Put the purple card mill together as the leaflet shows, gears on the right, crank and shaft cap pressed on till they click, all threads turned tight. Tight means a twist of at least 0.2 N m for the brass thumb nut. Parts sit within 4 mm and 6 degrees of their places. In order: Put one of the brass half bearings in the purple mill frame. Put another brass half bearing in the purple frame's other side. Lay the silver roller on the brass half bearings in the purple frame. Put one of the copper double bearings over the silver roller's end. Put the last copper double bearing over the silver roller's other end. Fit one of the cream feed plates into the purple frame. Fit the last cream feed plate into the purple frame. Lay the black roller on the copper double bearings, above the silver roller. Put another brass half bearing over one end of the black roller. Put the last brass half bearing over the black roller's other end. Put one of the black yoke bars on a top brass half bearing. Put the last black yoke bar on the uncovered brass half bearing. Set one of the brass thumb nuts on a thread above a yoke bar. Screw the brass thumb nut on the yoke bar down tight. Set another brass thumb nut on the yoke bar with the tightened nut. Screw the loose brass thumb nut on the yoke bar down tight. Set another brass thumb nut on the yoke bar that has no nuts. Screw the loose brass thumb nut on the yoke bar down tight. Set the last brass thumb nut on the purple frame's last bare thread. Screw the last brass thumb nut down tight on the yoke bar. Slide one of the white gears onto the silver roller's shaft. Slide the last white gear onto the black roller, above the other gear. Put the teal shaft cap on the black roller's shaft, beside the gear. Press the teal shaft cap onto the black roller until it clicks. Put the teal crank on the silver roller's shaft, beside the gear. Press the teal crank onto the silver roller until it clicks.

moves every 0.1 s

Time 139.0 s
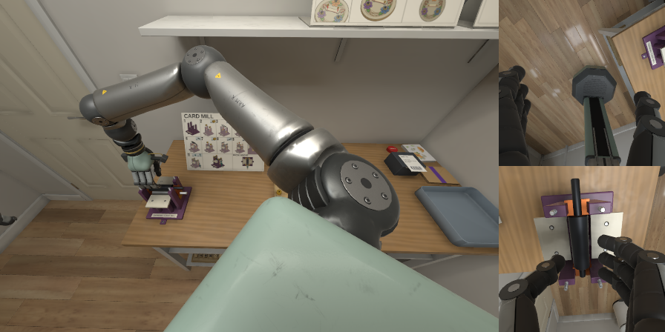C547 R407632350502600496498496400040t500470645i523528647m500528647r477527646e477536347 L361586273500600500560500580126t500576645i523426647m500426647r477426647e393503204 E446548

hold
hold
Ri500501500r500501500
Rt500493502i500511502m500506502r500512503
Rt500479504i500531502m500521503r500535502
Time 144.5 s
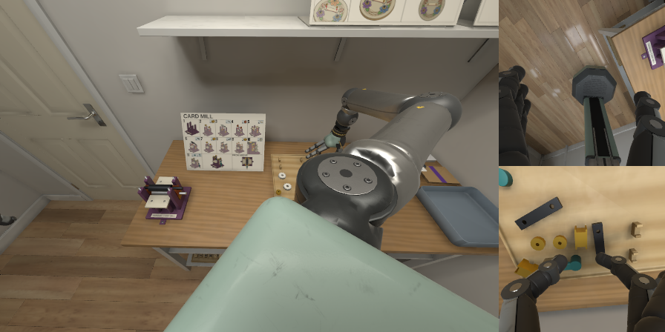C547 R597654402497600500400497507034t500473645i523602629m500525646r477599632e599554333 L360586273500600499560500580126t500576645i523426647m500426647r477426647e392503205 E446548

R499508498501502500500
R497518497501503501500
R497519497500502501500
R498517498500502500500
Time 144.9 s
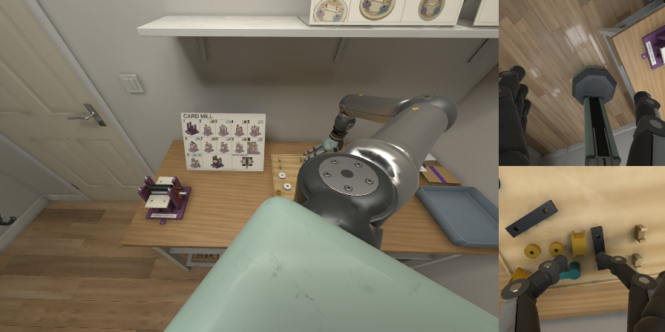C547 R596661402496600500401496510034t500473645i523602629m500525646r477599632e598555334 L360586273500600499560500580126t500576645i523426647m500426647r477426647e392503205 E446548

R499515498
R500512498
R500511498
R500510498
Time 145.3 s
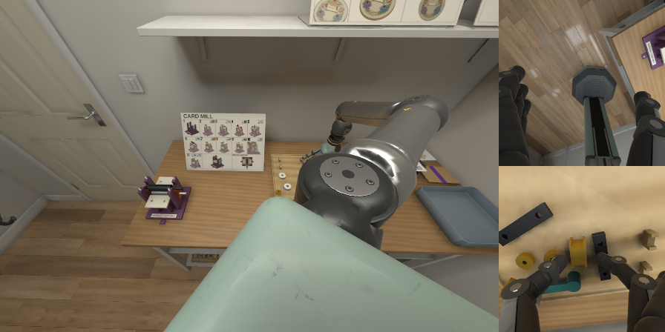C547 R596667401497600500401497511034t500473645i523602629m500525646r477599632e597557336 L360586273500600499560500580126t500576645i523426647m500426647r477426647e392503205 E446548

R500506499
hold
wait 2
Rt500503500m500497500
Rt500505500m500496500
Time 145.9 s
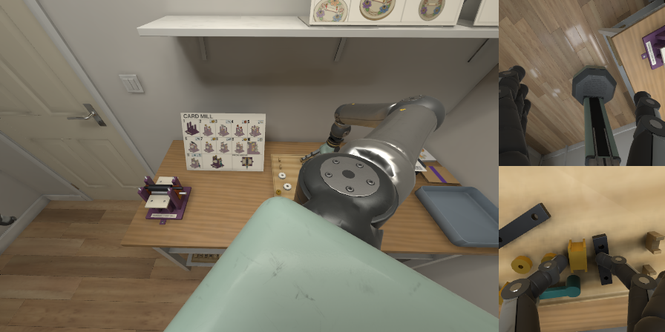C547 R596669402497600501401497511033t500473645i523602629m500524646r477599632e596557337 L360586273500600499560500580126t500576645i523426647m500426647r477426647e392503205 E446548

Rm500496500
Rt500505500m500496500
Rt500501500m500496500
Rt500499500m500496500
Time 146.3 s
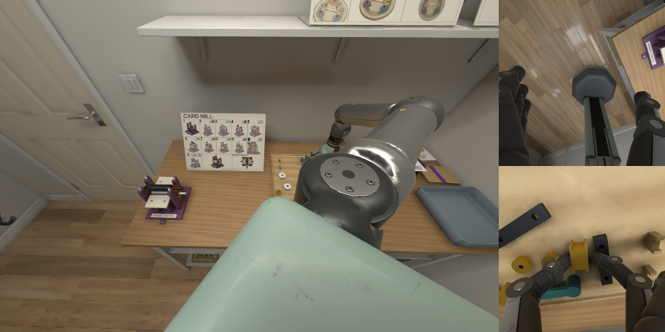C547 R596669401497600501401497511024t500478645i523602629m500519646r477599632e596557337 L360586273500600499560500580126t500576645i523426647m500426647r477426647e392503205 E446548

Rm500496500
Rm500496500
Rm500496500
Rm500496500
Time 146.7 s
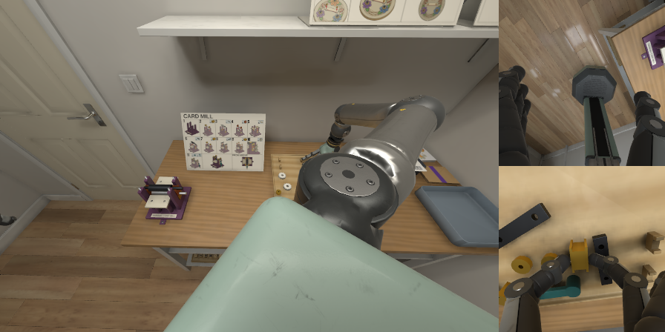C547 R596669401497600501401497511021t500476645i523602629m500515646r477599632e596557337 L360586273500600499560500580126t500576645i523426647m500426647r477426647e392503205 E446548

Rm500495500
Rt500503499m500497499
Rt500509497i500496503m500489495r500501499
Rt500516495i500494505m500480490r500498502
Rt500518493i500494505m500476487r500495504
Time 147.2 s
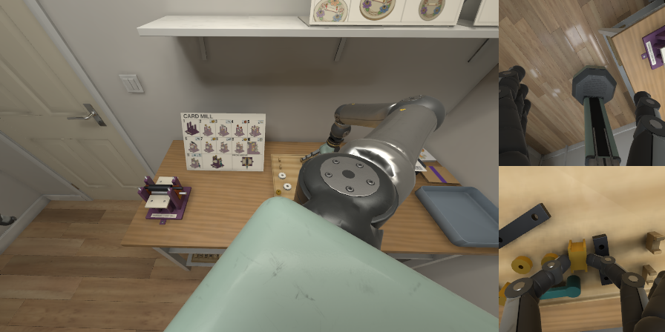C547 R596669401497600501401497511016t500478644i523600631m500512646r477598633e596557337 L360586273500600499560500580126t500576645i523426647m500426647r477426647e392503205 E446548

Ri500494505r500494505
Rt500517493i500494505m500475487r500494505
Rt500517494i500493505r500495504
Ri500493504
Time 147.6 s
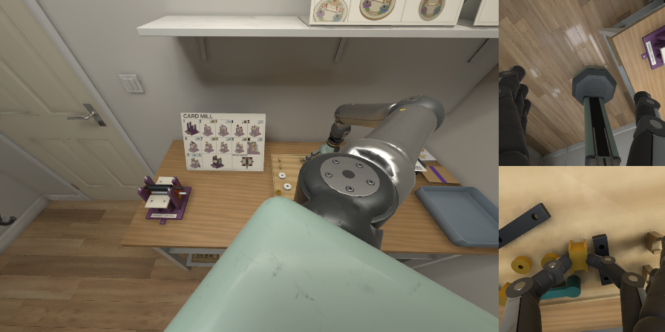C547 R596669401497600501401497511015t500479644i523593637m500512646r477592638e596557337 L360586273500600499560500580126t500576645i523426647m500426647r477426647e392503205 E446548

R500498498i500493504r500497502
Ri500493504
Ri500493504
R500498499i500493504
